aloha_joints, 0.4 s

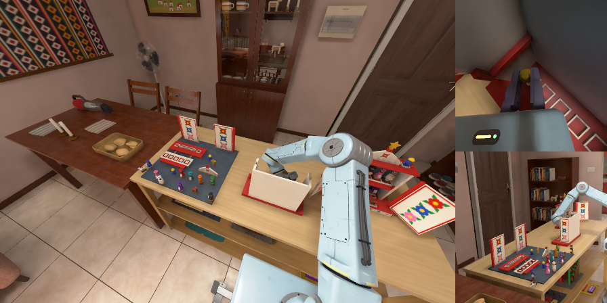R joints -1 59 34 94 -82 118 -38, 478 83 82, -49 -65 -58, -80 59 1, 16. Torso joints 525. Base. Head 22 43. Camera 16 215 717, 68 27 -69, 37 -93 0
[-0.012, 1.030, 0.590, 1.648, -1.439, 2.067, -0.658, 0.22, 0.525, 0.000, 0.000, 0.000, 0.381, 0.755]

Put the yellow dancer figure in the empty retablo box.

[-0.013, 1.028, 0.591, 1.643, -1.436, 2.070, -0.666, 0.39, 0.524, 0.000, 0.000, 0.000, 0.381, 0.755]
